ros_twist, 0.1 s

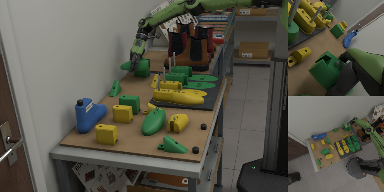R 195 -789 106, 3 -25 -97, 99 14 0, 77, tips 15 2 125, 23 91 126, 6 96 125, -10 42 56. Base. Camera 1840 38 746, -82 -40 -41, -41 91 -7

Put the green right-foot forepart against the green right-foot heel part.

twist: {linear: {x: 0.000, y: -0.003, z: 0.126}, angular: {x: 0.03, y: 0.00, z: 0.01}}
gripper: {position: 0.062}
thumb: {thumb_x: 0.000, thumb_y: 0.000, thumb_z: 0.000}
index: {index_x: 0.000, index_y: 0.000, index_z: 0.000}
middle: {middle_x: 0.000, middle_y: 0.000, middle_z: 0.000}
ring: {ring_x: 0.000, ring_y: 0.000, ring_z: 0.000}
cmd_vel: {linear: {x: 0.000, y: 0.000}, angular: {z: 0.00}}
